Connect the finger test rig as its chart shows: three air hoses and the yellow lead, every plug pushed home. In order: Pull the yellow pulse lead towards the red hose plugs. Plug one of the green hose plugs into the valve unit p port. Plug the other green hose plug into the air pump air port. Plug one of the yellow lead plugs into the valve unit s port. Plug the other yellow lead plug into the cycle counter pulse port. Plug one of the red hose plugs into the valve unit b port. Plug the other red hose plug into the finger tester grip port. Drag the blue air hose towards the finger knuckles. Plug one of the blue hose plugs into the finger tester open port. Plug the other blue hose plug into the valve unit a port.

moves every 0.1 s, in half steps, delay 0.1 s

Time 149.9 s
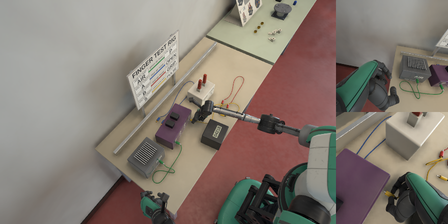C558 R523789417453582467532550581001t517534606i519555608m507545562r490543556l478542551e620746388 L474737301524578558597485480012t517472606i518434608m507456574r490460566l479461560e543707204

Rt502509496i502491494
Rt502510495i501490493
R496498501i501489493
hold
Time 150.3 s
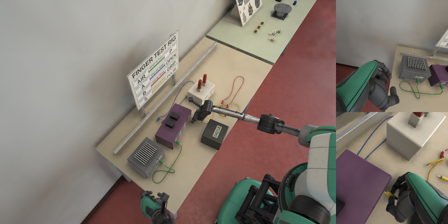C558 R522788417453582468532550581001t517534606i519555608m507545562r490543556l478542551e619745388 L474738301524578558597485480012t517472606i518434608m507456574r490460566l479461560e543707204

hold
Rt502513494i497486489m500500501
R494496499502500500500t503521488i497480482r500500501
R492496500511500495500t505523486i499477479
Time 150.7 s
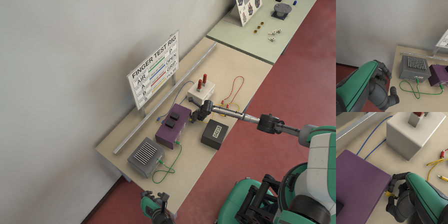C558 R522789418453582468532550580001t517535606i523556609m507545563r490543556l478542551e618745388 L474737301524578558597485480012t517472606i518434608m507456574r490460566l479461560e543707204

R492496500520500489500t506524485i503476479r499500500
R490496500528498486500i505477481r500500499
R488496503531500483500
R484496503533500483500
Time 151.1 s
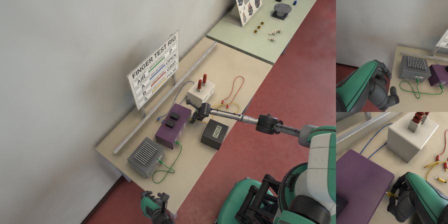C558 R522789418460590480535535587000t515536606i519555608m507545563r490543556l478542551e614742386 L474737301524578558597485480012t517472606i518434608m507456574r490460566l479461560e543707204

R480498504535500482500
R482498502537498482500
R485498499535498484500
R489498498522500489500
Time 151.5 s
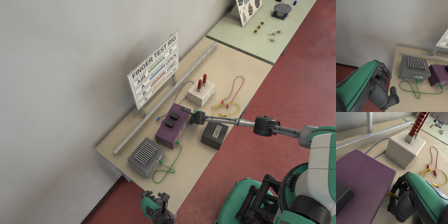C558 R521789419471596500538512592000t515536606i519556608m507545563r490543556l478542551e609739382 L474737301524578558597486480012t517472606i518434608m507456574r490460566l479461560e543707204

R490498500509500496500
hold
hold
R491500496t508523486
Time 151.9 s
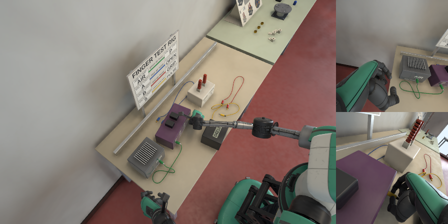C558 R521789420475596510539501592000t515536606i519556608m507545563r490543556l478542551e607738379 L474737301524578558597485480012t517472606i518434608m507456574r490460566l479461560e543707204

R490500494
R489502494495498503500
R487502497489498506500
R487500499483498508500
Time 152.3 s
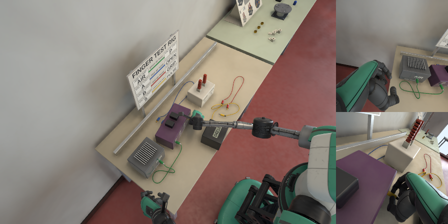C558 R521789419475596509539502592000t515536606i519556608m507545563r490543556l478542551e607739379 L474737301524578558597485480012t517472606i518434608m507456574r490460566l479461560e543707204

R487500499480496511500
R487500499476496513500
R488498501476498513500
R488496501476498513500
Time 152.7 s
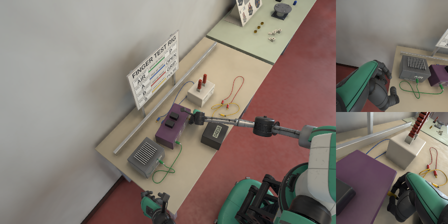C558 R520789419468595496538517591000t516536606i519556608m507545563r490543556l478542551e610740382 L474737301524578558597485480012t517472606i518434608m507456574r490460566l479461560e543707204

R490496500476498513500
R489496498476498513500e512498516
R491496498476498513500
R493496497476496513500
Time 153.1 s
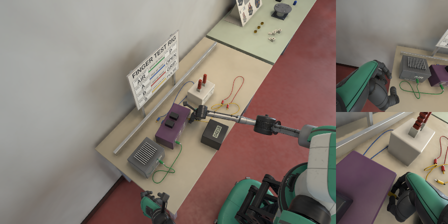C558 R519789419459589479536537586000t516536606i518556608m507545563r490543556l478542551e613741386 L474737301524578558597485480012t517472606i518434608m507456574r490460566l479461560e543708204

R493498497476496513500
R493498497486498509500
hold
R493496495
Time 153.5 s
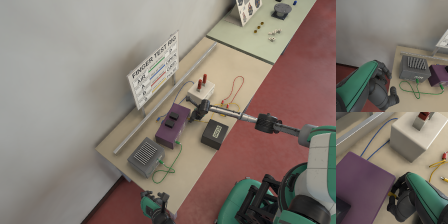C558 R519788419453582468532550581000t516536606i519556608m507545563r490543556l478542551e615742387 L474737301524578558597485480012t517472606i518434608m507456574r490460566l479461560e543708204

Rt508523486i506477480m500500499
L500502502
L505514515
L510530535498502498500
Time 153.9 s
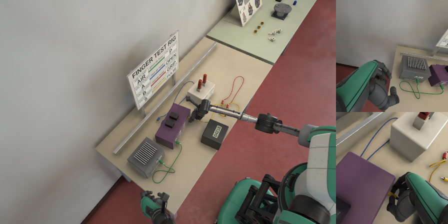C558 R519788419453582468532550581000t517536606i519556608m507545562r490543556l478542551e615742387 L474738301524578558597485480012t517472606i518434608m507456574r490460566l479461560e543708204

L517548560495506497500
L524558583493508495500
L532562601491510496500
L537562613491512496500
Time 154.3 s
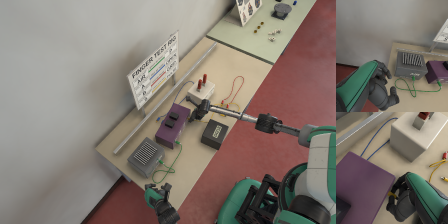C558 R519788419453582468532550581000t518536606i519556608m507545562r490543556l478542551e615742387 L479748315528579554595482476012t517472606i518434608m507456574r490460566l479461560e536711213

L538556619489514496500
L537550621489514494500e454518600
L540546624487514495500e460514609
Rt506522487 L540542624487514497500e468514617
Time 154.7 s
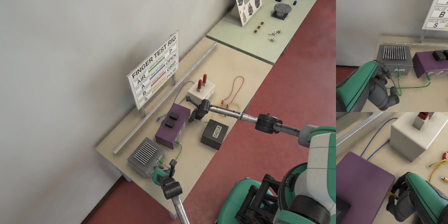C558 R519788419453582468532550581000t518536606i519556608m507545562r490543556l478542551e615742387 L487759339536582544592476468012t517472606i518434608m507456574r490460566l479461560e526716234

L539536621487514497500e479512621
L535532611487514497500
L530526598487514497500
L526524580487512497500
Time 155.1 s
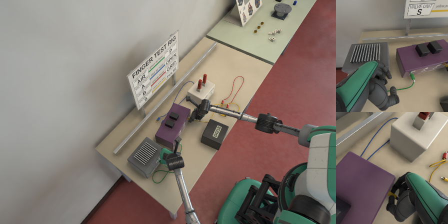C558 R519788419453582468532550581000t518536606i519556608m507545562r490543556l478542551e615742387 L495766360542584533588471462012t517472606i518434608m507456574r490460566l479461560e524717253

L517518558489512498500
L511516539492510500500
L504508520
hold
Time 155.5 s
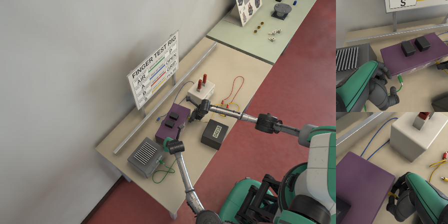C558 R519788419453582468532550581000t518536606i519556608m507545562r490543556l478542551e615742387 L499771373547586521583466456012t517472606i518434608m507456574r490460566l479461560e526718271

hold
hold
hold
hold
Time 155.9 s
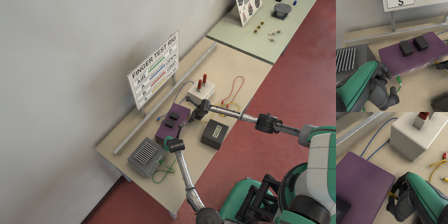C558 R519788419453582468532550581000t518536606i519556608m507545562r490543556l478542551e615742387 L499771374546586522583466457012t517472606i518434608m507456574r490460566l479461560e526718271

hold
L498500498
hold
Rt507522488i507477479
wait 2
R494500499 L498506498
R497502503 L498512498
L500516500
L500514500
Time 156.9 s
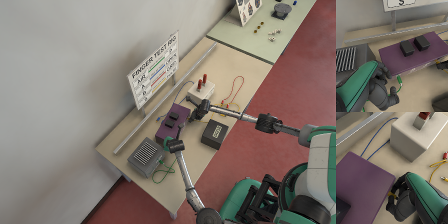C558 R519789419453582468532550581000t518536606i519555608m507545562r490543556l478542551e615742387 L499772373546586522583466457012t517472606i518434608m507456574r490460566l479461560e526719271

L500512500
hold
hold
R498500500 L502514500i499499501
R498502502 L502520502
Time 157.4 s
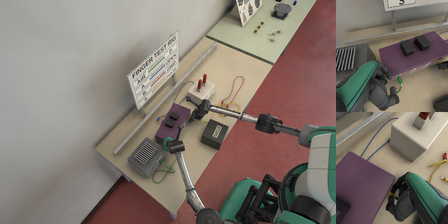C558 R519789419453582468532550581000t518536606i519555608m507545562r490543556l478542551e615742387 L499773373545586523584467456011t517472606i518436607m507456574r490460566l479461560e526719271

R493502504503500497500 L502524500i499498502
R489502505509500494500 L504526499
R487502505516500490500 L504528499i499496503
R489500505522500489500 Li499496503
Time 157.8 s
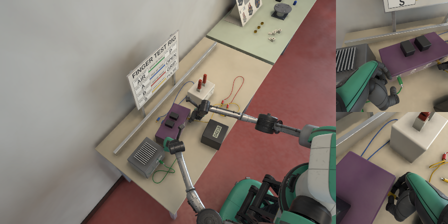C558 R519789419455585471533545583000t519536606i519555608m507545562r490543556l478542551e613740386 L499773374544587524584469456011t517472606i518436607m507456574r490460566l479461560e526719271

R489500505524500489500
R491500504524500487500 Li498495503
R491498506524502487500
R491498504524500487500 Li498494503
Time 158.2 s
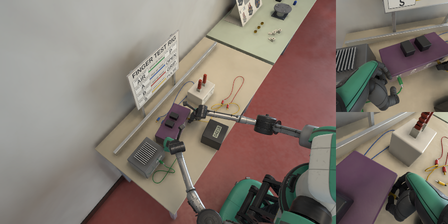C558 R519789419463592486536528589000t519536606i519555608m507545562r490543556l478542551e610739383 L499773374544587524585469456011t517472606i518437607m507456574r490460566l479461560e526719270

R491498504524500489500 Li498494504
R491498504524500489500
R491500504524500489500 Li498493504
R491500504522500489500
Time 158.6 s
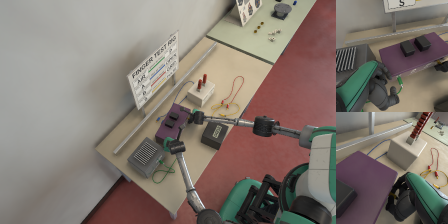C558 R519789420471596502538510592000t519536606i519555608m507545562r490543556l478542551e607737380 L499773374544587524585469456011t517472606i518436608m507456574r490460566l479461560e526719270

R491500504515500493500
Li498493503
hold
hold
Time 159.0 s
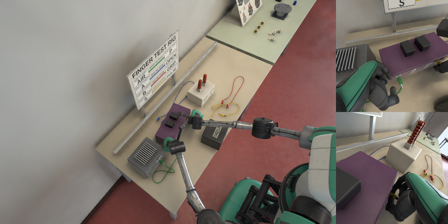C558 R520789420475596510538500593000t519536606i519555608m507545562r490543556l478542551e606737378 L499773374544587524585469456011t517472606i518436608m507456574r490460566l479461560e526719270

R498500502t502512495i503486490 L500514500497502497500i498492503
R504500499t500500499i500499500 L496500499500500498500
Rt500499500i500501500 L484486501500500498500
Rt500498500i500502500 L468466505
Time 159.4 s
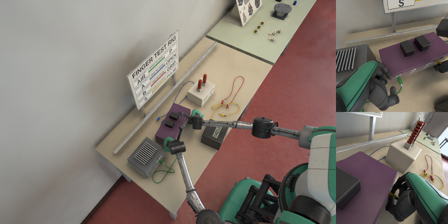C558 R520788420475596510538500593001t519534607i519556609m507545562r490543556l478542551e607738380 L498772374543587524585470456013t517472606i517432610m507456574r490460566l479461560e525719270

Rt500498501i500502500 L449440501i500500499
R504500499t500497500i499502500 L432422490502498500500i501505497
R505490497t499492501i498510499m500499504r500500503l500498503 L421416468504496501500i501506497
R507476496500498502500t499492501i499508499m500498507r500499504l500499503 L421416446506492501500
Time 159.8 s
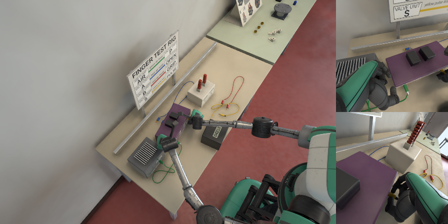C558 R520788420475596510538500593005t519532607i518559609m507545562r490543556l478542551e608739380 L486760373544586525585470457013t517472606i517431609m507456574r490460566l479461560e526713273

R509458494500494502500t499496499m500499508r500498507l501498506 L425422420511486502500
R512444491500490502500t500501499i500501500m500499507l500500504 L435434402515482503500
R511422483501482504500t500503499m499500505r500501504l500500503e531496540 L448446386517482504500
R509404476501472506500r500500502l500500502 L461456378517482504500
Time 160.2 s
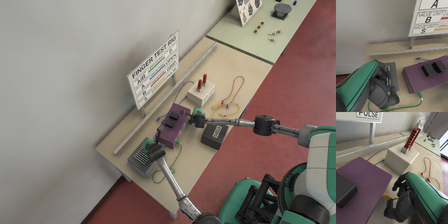C558 R522779418473596509533500594013t518527606i517566608m507543571r490541563l478540557e613739386 L471745356539585536589474463012t517472606i517434608m507456574r490460566l479461560e523710257

R503400475501466506500m500500502r500500502 L476466370517482504500
R499410476499468506500 L487472366515482505500
R498430480499476504500l500500501 L501480363515482505500
R499450486498486502500r500499501 L512486366515482505500
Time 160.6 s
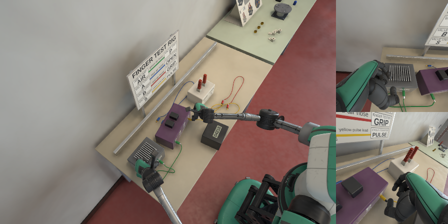C558 R522759413467594503511501599011t518528606i517566608m506543574r490541565l478540558e617737392 L466738330530581551595482473012t517472606i517434608m507456574r490460566l479461560e528711228

R498474492 L524494376511488502500
R500492498500498500500l501499501 L531496389504494501500
L533500415
L528502443
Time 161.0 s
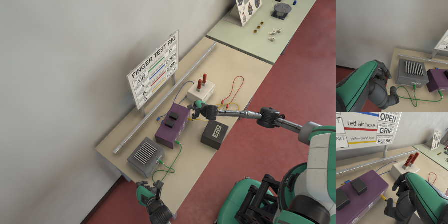C558 R522755412467594501507501600011t518528606i517566608m507543574r490540566l478540559e617736393 L470736308523578558597486480012t517472606i517434608m507456574r490460566l479461560e538709210

R500500500 L516502472
hold
hold
hold
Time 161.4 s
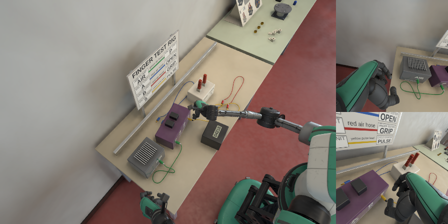C558 R522755412467594501507501600011t518528606i517566608m507543574r490540566l479539560e617736393 L473736300523578558597486480012t517472606i517434608m507456574r490460566l479461560e543708204

hold
hold
hold
L502500500
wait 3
B500501497
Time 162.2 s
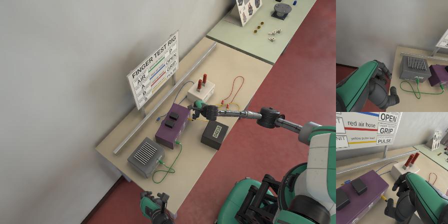C558 R522755412467594501507501600011t518528606i517566608m507543574r490540566l479539560e617736393 L474736300524578558597486480012t517472606i517434608m507456574r490460566l479461560e543708204

B499503487
B498507472
B498511457
L500498500 B497515445
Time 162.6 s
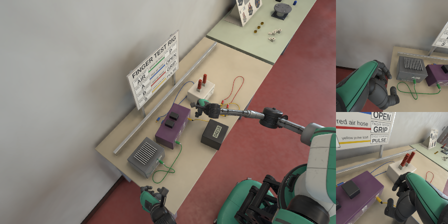C558 R530755418467594504515501599011t518528606i517566608m507543574r490540566l479539560e623736392 L474736310528578556595486473012t517472606i517434608m507456574r490460566l479461560e536708209

B496517436
B496519428
B497520424
B497521423
